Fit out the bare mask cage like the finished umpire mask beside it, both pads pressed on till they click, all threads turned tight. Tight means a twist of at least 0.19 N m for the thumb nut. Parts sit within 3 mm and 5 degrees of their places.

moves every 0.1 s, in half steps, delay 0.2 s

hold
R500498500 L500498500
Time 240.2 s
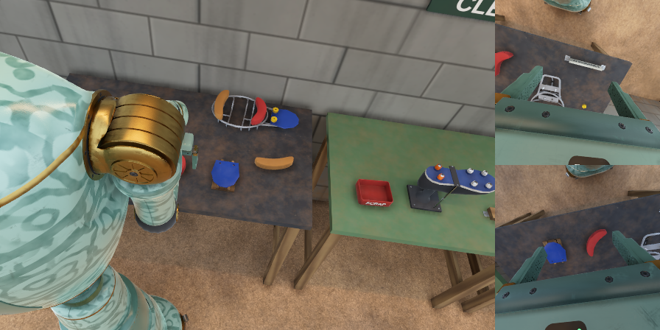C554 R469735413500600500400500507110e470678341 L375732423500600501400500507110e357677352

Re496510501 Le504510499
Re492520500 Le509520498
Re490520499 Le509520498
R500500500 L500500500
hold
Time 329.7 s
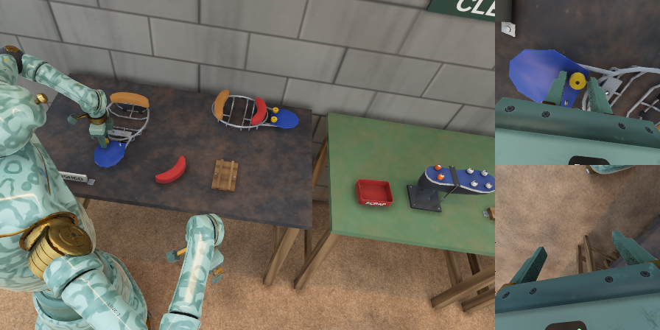C554 R496756342500600500438500578110e477704272 L394787472500600500474500597036e327715494

L498498500500418500500
L498498500500462500500
L500500500500490500500
hold
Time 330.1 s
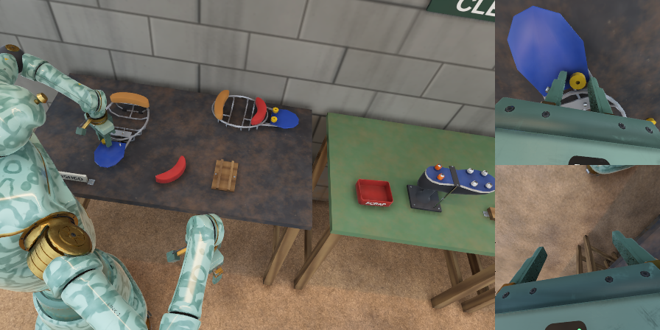C554 R496756342500600500438500578110e477704272 L394787472500600500419500559036e327714494

hold
hold
L498498500500500500479
hold
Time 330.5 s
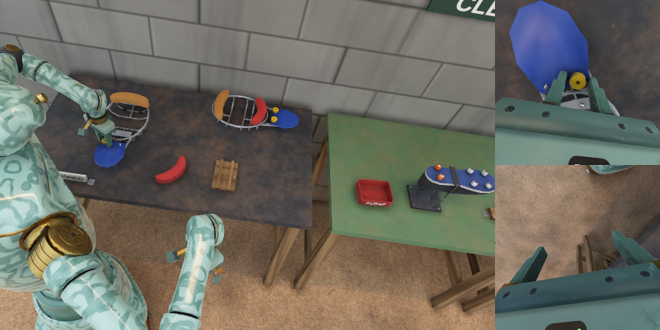C554 R496756342500600500438500578110e477704272 L394787472500600500419500558036e327714494

hold
hold
L500498500500508500500
L500498500500542500500
L500498500500580500500
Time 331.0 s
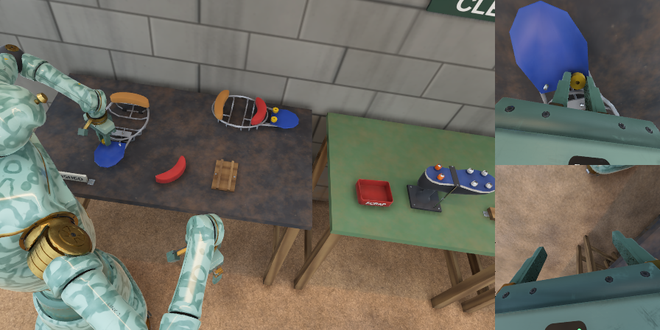C554 R496756342500600500438500578110e477704272 L394787472500600500420500560023e327714494

L500498500498598500500
L500498500498600500500
L500498500498598500500
L500498498498600500500
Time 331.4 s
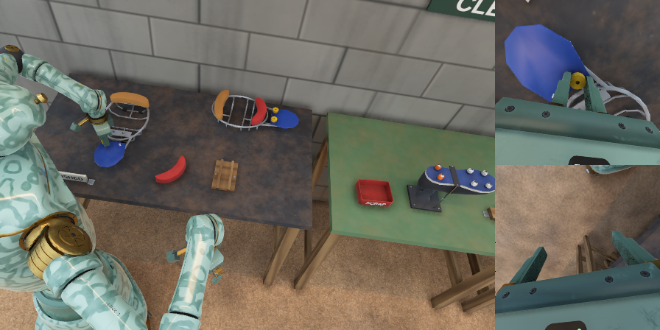C554 R496756342500600500438500578110e477704272 L394787472500600500466499594023e327715494

L500498498498600500500
L498500500498600500500
L498498500498600500500e500492502
L498498500498600500500
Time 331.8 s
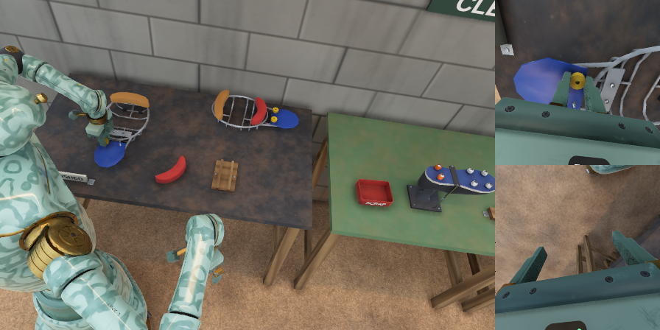C554 R496756342500600500438500578110e477704272 L394787472500600501549499587023e327715494

L500498498498600500500
L500498500498600501500
L500498500498598501500
L500498500498598500500
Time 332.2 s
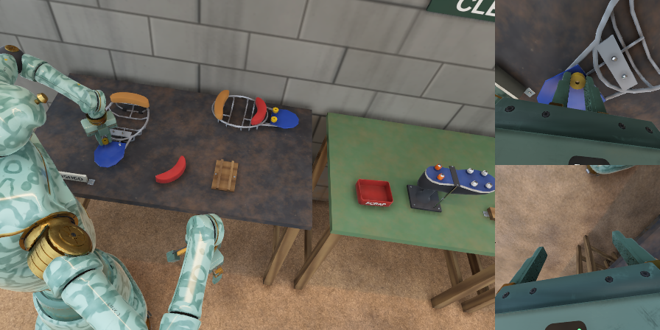C554 R496756342500600500438500578110e477704272 L394787472500600501593499538023e327715494

L500498500498598500500
L498498500498602500500
L500498498498600500500
L500498498498596500500
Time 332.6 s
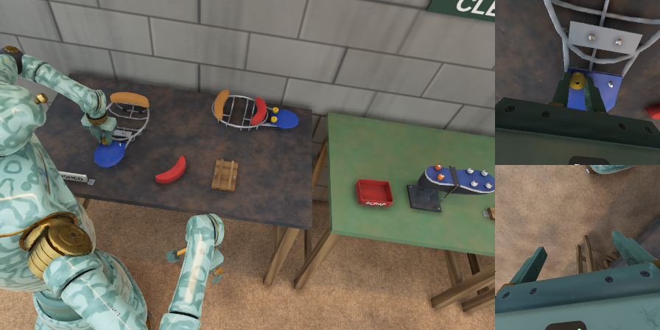C554 R496756342500600500438500578110e477704272 L394787472500600500593500464023e326715494

L498500500498574500500
L498502500498550500500
L498504500498540500500
L498504500498538500500
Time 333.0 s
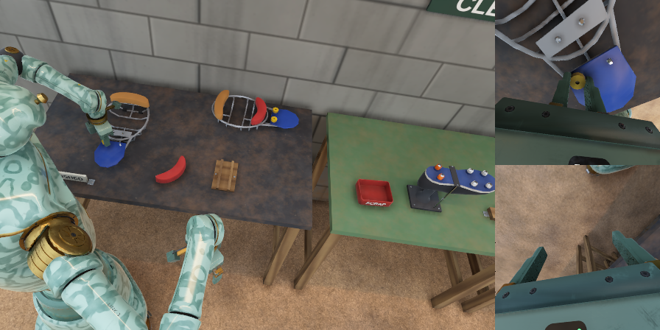C554 R496756341500600500438500578110e477704272 L394787472500600501554501416023e326716493

L498504500498538500500
L500504500498538500500
L500504500498538501500
L498504500498538500500
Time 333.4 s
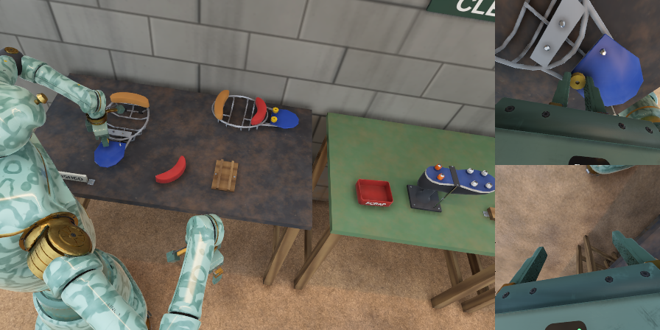C554 R496756341500600500438500578110e477704272 L394787472500600501527501404023e326716493

L498504500498540500500
L498504500498540501500
L500504500498540501500
L498504500498538500500
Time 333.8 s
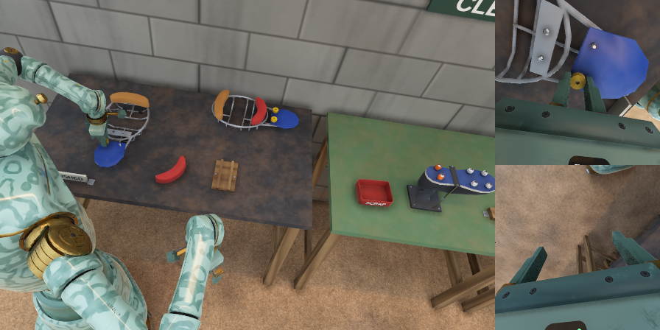C554 R496756341500600500438500578110e477704272 L394787472500600501498501400023e326716493

L499504498498524500500
L499504498500510500500
hold
hold
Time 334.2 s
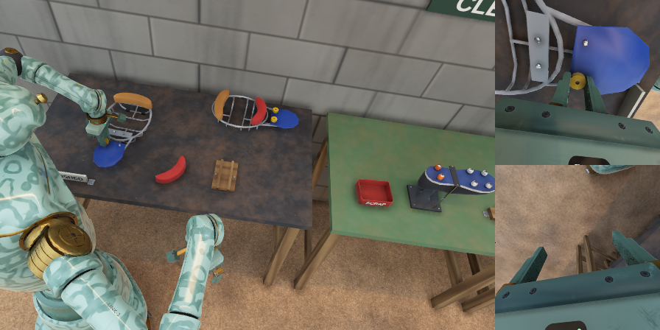C554 R496756342500600500438500578110e477704272 L394787473500600500477500403023e326717493

hold
L500502498
L500498498500500500515
hold
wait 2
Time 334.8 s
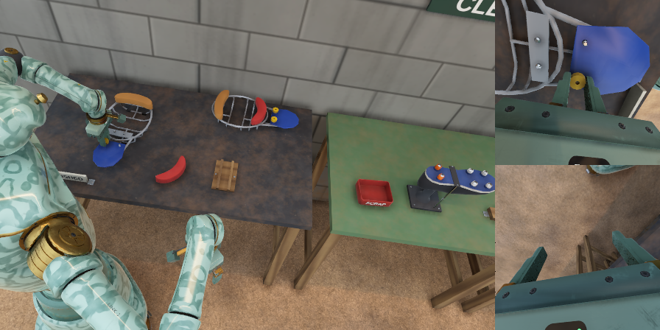C554 R496756342500600500438500578110e477704272 L394787472500600500476500403038e326717493

hold
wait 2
L498476500
L498452501500498500500
L495448511500488500500
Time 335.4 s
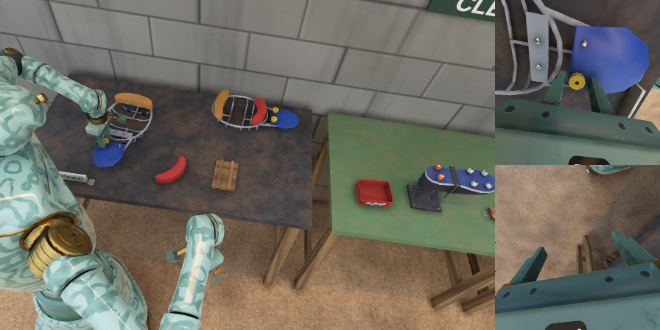C554 R496756342500600500438500578110e477704272 L394785472500600500476500403038e326716493

L491456520500478500500
L489472528500472500500
L485484535500466500500
L481492541500458502500
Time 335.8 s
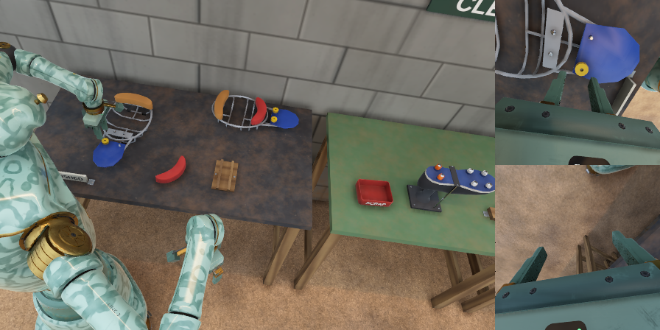C554 R496756342500600500438500578110e477704272 L392776476501600500490500400038e322711493

L480494545500454502500
L478496554502444500500
L474496562502436500512
L471496567500432500500
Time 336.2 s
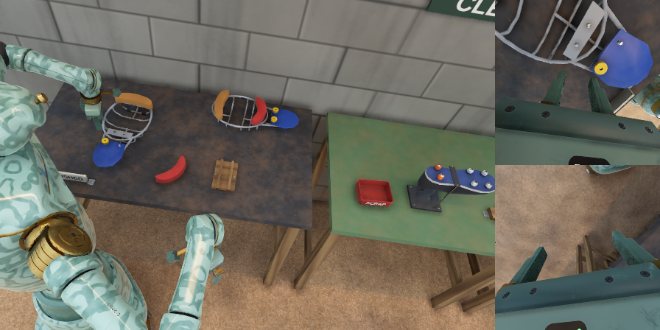C554 R496756342500600500438500578110e477704272 L387774488500600500533500406038e316708492

L471498567500432500500
L471498567502432500500
L471498567502432500500
L470500569502430500500
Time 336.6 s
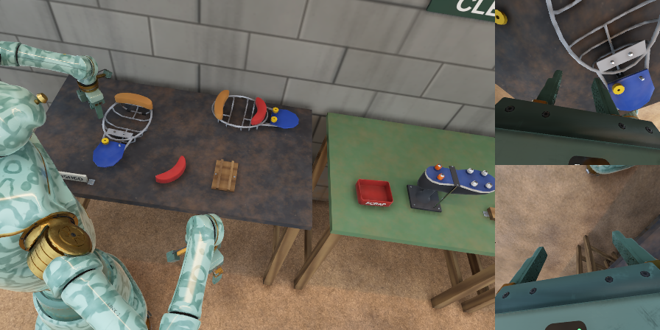C554 R496756342500600500438500578110e477704272 L381774502500600500572499430050e311705490

L471502567501432502500
L471502567501432502500
L471502565502432500500
L471506567502430500500
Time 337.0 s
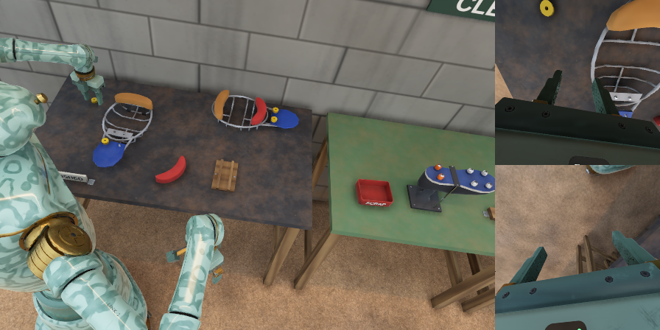C554 R496756342500600500438500578110e477704272 L375774517500600499597500477050e309705489

L471510567502432500500e507494504
L471514565502434500500e511496505
L474518563502436500500
L476530556501442502500
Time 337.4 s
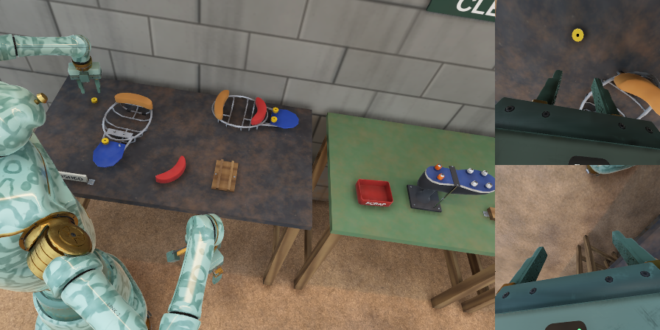C554 R496756342500600500438500578110e477704272 L368777533500600500593500536050e311704490

L479538544502454500500
L487544528502470500500
L495540511502488500500
L499524504
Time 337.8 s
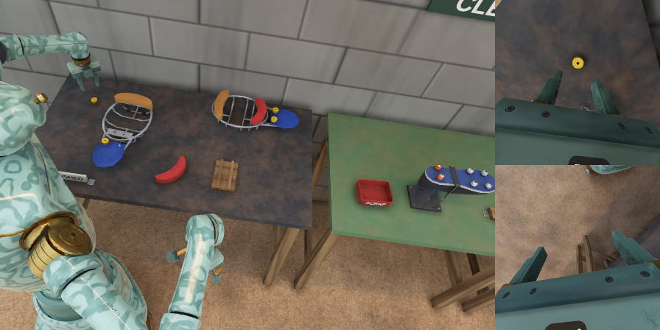C554 R496756342500600500438500578110e477704272 L364784542500600499579500562050e316708492

hold
L499500498500500500500
L499498498
L500502498
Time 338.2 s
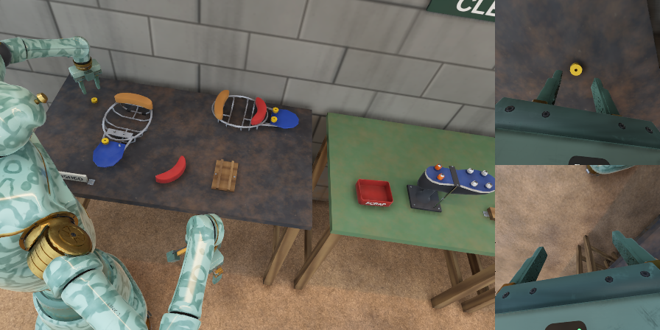C554 R496756342500600500438500578110e477704272 L364787542500600500578500563050e317709492

L503520497
L502540492
L502548492
L501546494
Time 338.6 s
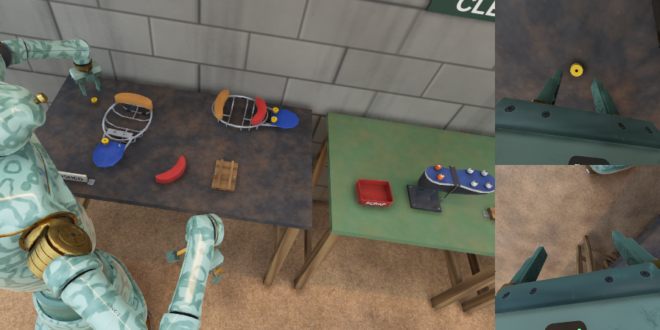C554 R496756342500600500438500578110e477704272 L364793541500600500578500563050e318710492

L501542496
L500536498
L500522500
hold
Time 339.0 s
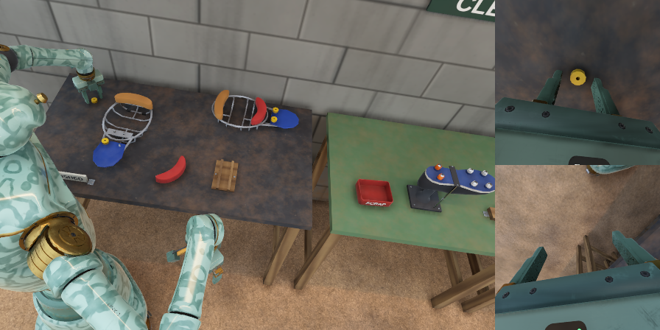C554 R496756342500600500438500578110e477704272 L365802540500600500578500563050e321714492

hold
hold
L500498500500500500460
L498498500500500500460
L498500500500500500460
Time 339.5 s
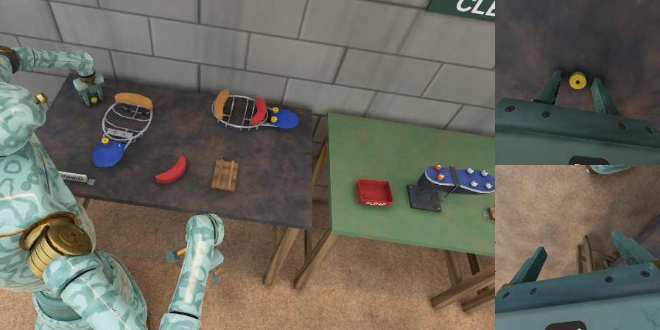C554 R496756342500600500438500578110e477704272 L365802541500600500578500563045e321715492

L500500500500500500490
L500500500500500500490
L500500500500500500490
hold
hold
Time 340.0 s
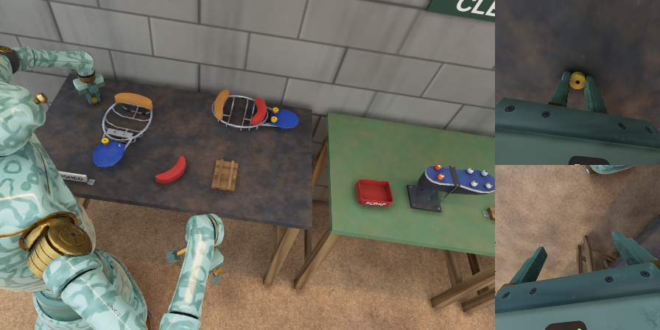C554 R496756341500600500438500578110e477704272 L364802541500600500578500563025e321715492

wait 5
L500502500
hold
hold
hold
L500478500
L500450498
L504422493500494500500
L510410484500486500500
L518420471500476500500
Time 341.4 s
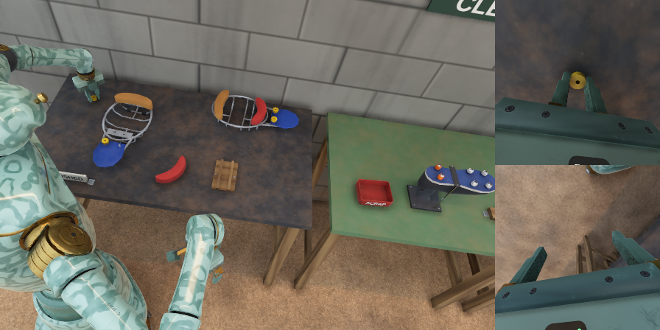C554 R496756342500600500438500578110e477704272 L365795540500600500577500563025e318711492

L525440459498468500500
L532454446498458500500
L539464436500448500500
L546476425500440502500
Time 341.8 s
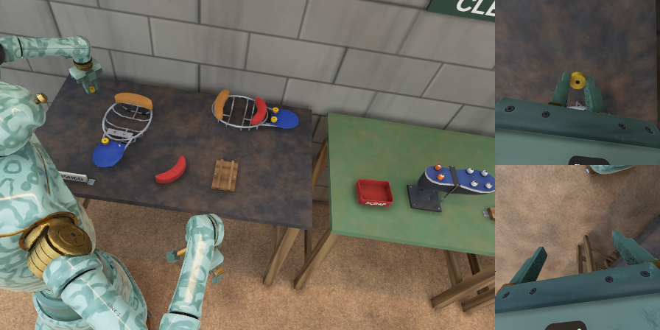C554 R496756342500600500438500578110e477704272 L370778531500600501559499581025e312705491

L550484416498432501500
L553490412498428500500
L552496410498428500500e520496509
L552498410500430500500e530500512
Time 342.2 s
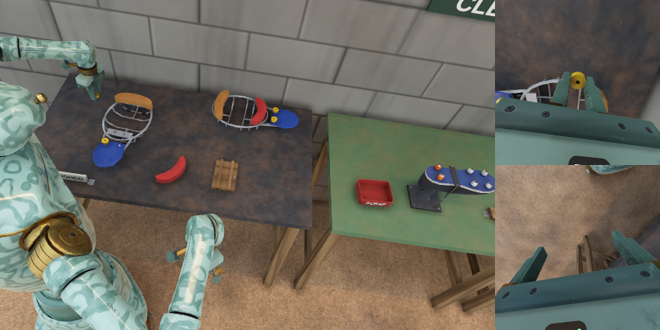C554 R496756342500600500438500578110e477704272 L379774516500600501520499598025e313705491

L553498412500430500500e538508512
L553502412498428500500e546508514
L554502410498428500500
L550502416500432500500
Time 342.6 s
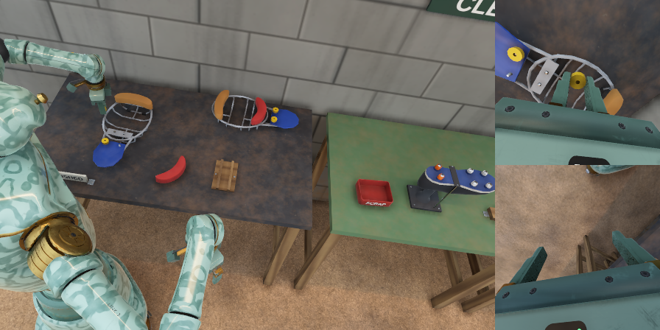C554 R496755342500600500438500578110e477704272 L391774497500600501466499594025e321706494

L547502421500434500500
L541504426500440500500
L537508437500448500500
L526520455498462500500
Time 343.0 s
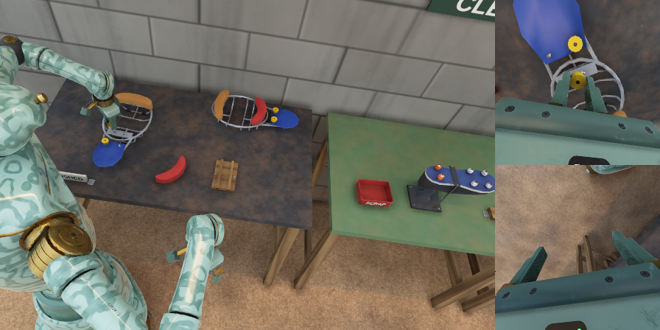C554 R496756342500600500438500578110e477704272 L403775477499600501421499562025e335707496

L515530475498478500500
L505532487500490498500
L501524496
L500512500500500500500
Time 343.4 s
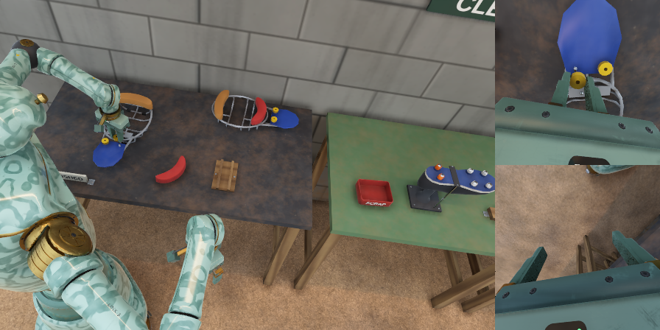C554 R496756342500600500438500578110e477704272 L407780470499600500411499545025e342711496

hold
hold
hold
hold
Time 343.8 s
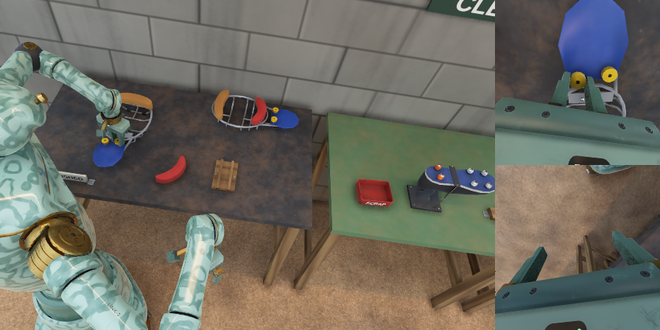C554 R496756342500600500438500578110e477704272 L407782470500600500411500545025e342712496

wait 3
L500504502
L500510502
L500514500
L500512500
L500512500
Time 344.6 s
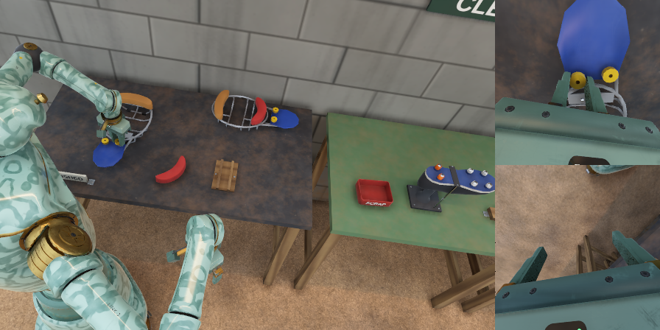C554 R496756342500600500438500578110e477704272 L407784470500600500411500545025e342712496

L498512501
L500506500
L500502500
hold
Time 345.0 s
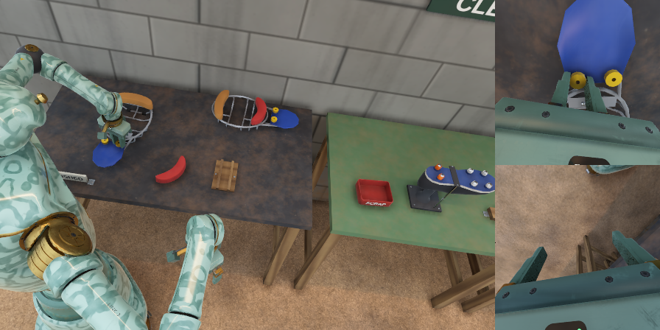C554 R496756341500600500438500578110e477704272 L407786470500600500411500545025e342713496

hold
L500502500500544500500
L500502500498590500500
L500502500498606500500
L500502500500608498500
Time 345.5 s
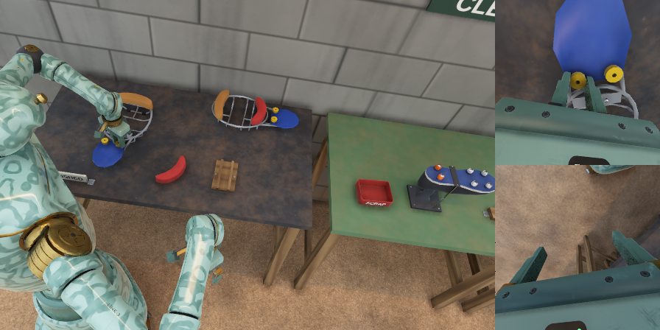C554 R496756341500600500438500578110e477704272 L407786470500600500437500578025e342714496

L500502500500608498500
L500502502498610500500
L500502502498608500500
L500502502498608500500
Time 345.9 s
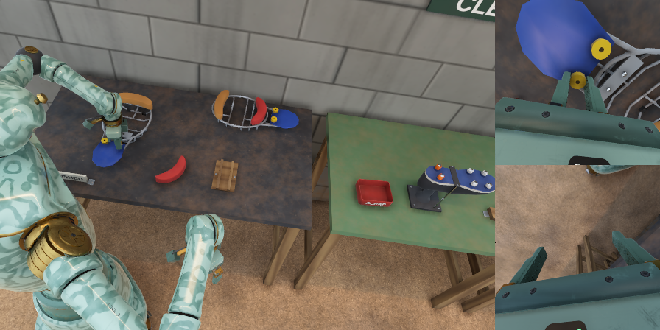C554 R496756341500600500438500578110e477704272 L407786470500600500504500600025e341715495

L500502502498610500500
L500502502498608500500
L500502500498606500500e500498500
L500502500498606500500
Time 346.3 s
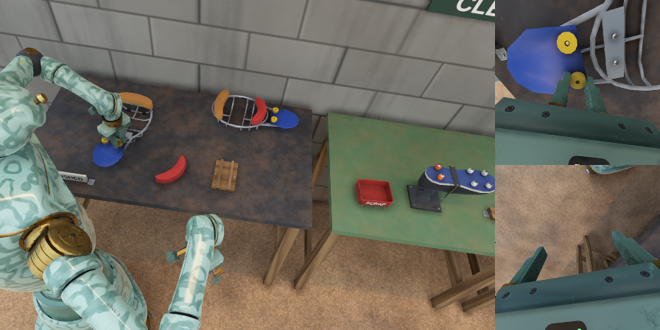C554 R496756341500600500438500578110e477704272 L407786470500600500577500564025e341717495

L500502502498608500500
L500500502498608500500
L500500502498606500500
L500500500500608500500
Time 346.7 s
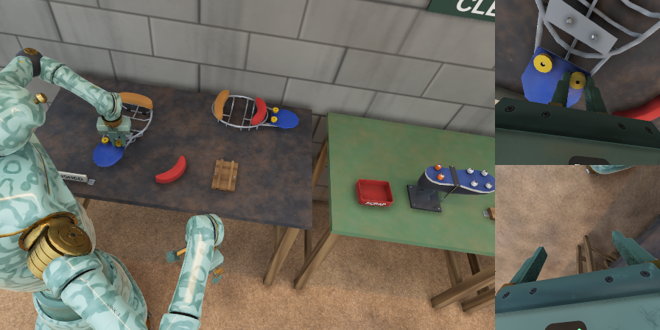C554 R496756341500600500438500578110e477704272 L407786470500600500599500488025e341717495

L500500500500608500500
L500500500498608500500
L500500500499606498500
L500500500498606500500
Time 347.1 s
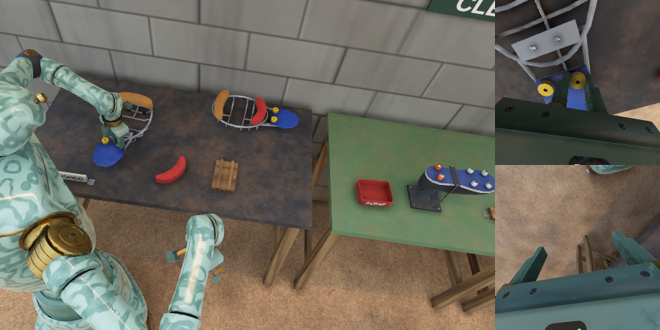C554 R496756342500600500438500578110e477704272 L407786470500600500559500419025e340718495

L500500498498606500500
L500500498498608500500
L500500498496608499500
L501500496496598499500
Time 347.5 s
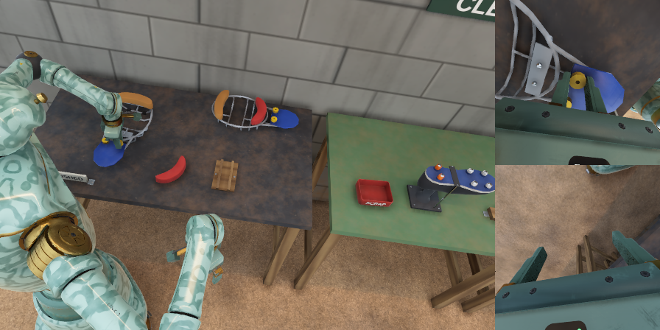C554 R496756342500600500438500578110e477704272 L407786471500600501481501402025e340720494

L499500498498560500500
L499500498498522500500
hold
hold
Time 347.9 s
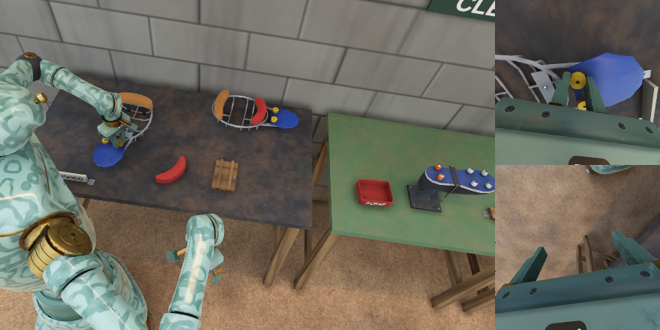C554 R496756342500600500438500578110e477704272 L407786471500600501438501422025e340720494

L499500498498500501511
hold
hold
hold
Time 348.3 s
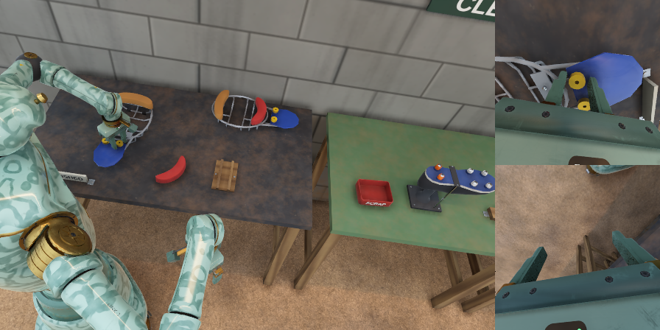C554 R496756342500600500438500578110e477704272 L407787470500600500438500422036e340720494

L500500500500492500500
L500500500500456500500
L500498500502416500500
L500498500502398500500
L500500500502396500500
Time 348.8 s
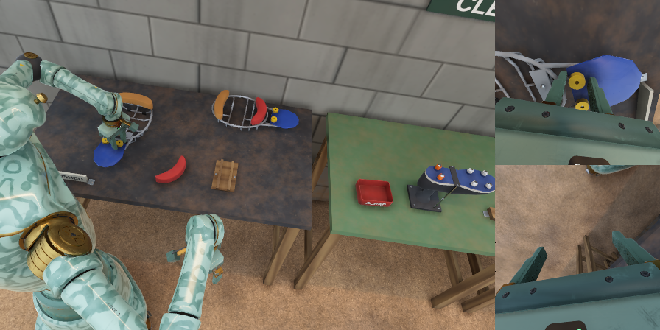C554 R496756342500600500438500578110e477704272 L407787470500600500458500409036e340720494

L498500500500394500500
L498500500500396500500
L500498500502396500500
L500498500502394500500e505488503
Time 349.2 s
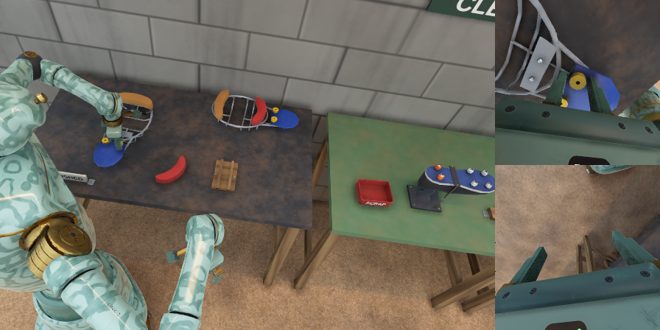C554 R496756342500600500438500578110e477704272 L407787470500600500545499411036e340719494

L498500500502396500500
L498500500502394500500
L500500500500394500500
L500500500500396500500
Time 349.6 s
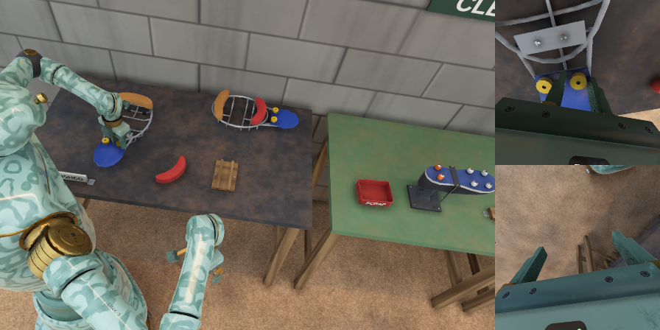C554 R496756342500600500438500578110e477704272 L407787470500600500592500462036e341717495

L500498500500394502500
L500498500500396502500
L500500500502396500500
L498500500502396500500
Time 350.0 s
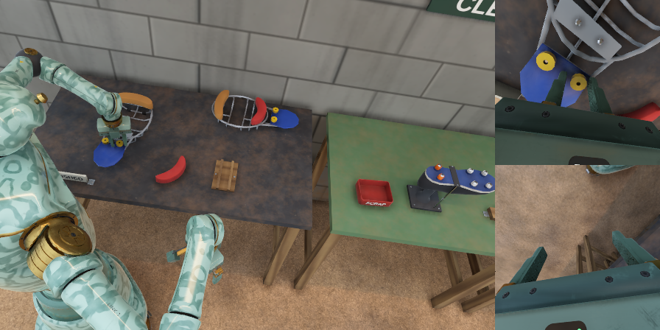C554 R496756342500600500438500578110e477704272 L407786471500600500592500540036e341716495

L499498498500394500500
L500498500500396500500
L500500500501396502500
L500500500501396502500
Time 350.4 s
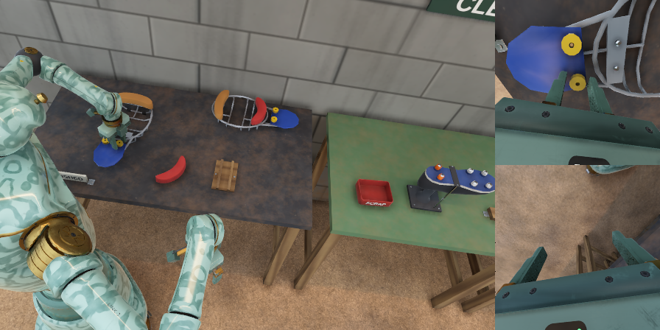C554 R496756342500600500438500578110e477704272 L407786470500600500534500594036e341716495

L500500500500396500500
L498500500500394500500
L498498500502394500500
L500498500502394500500
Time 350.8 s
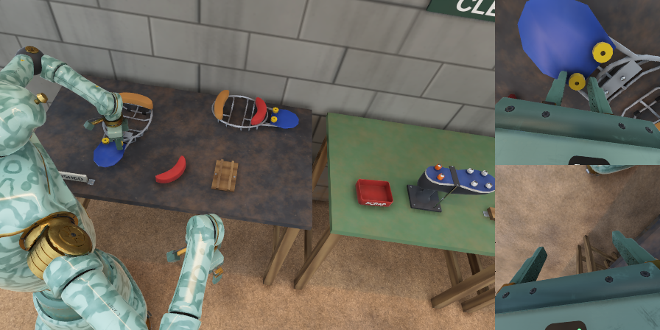C554 R496756342500600500438500578110e477704272 L407787471500600500457500590036e342715496

L500498498500394500500e503488503
L499500498500404500500
L500500500500440500500
L500500500500480500500
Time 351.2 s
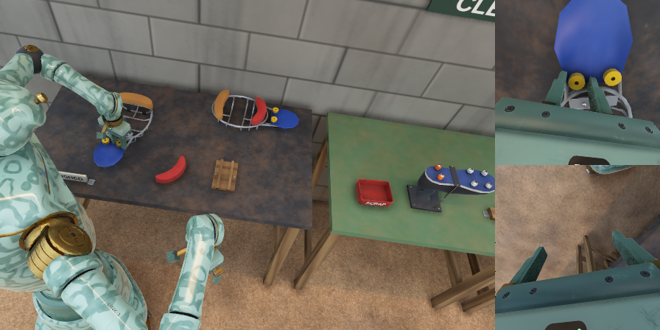C554 R496756342500600500438500578110e477704272 L407786470500600500405500532036e342713496

hold
L498498500500500500500
hold
L500500500500500500479
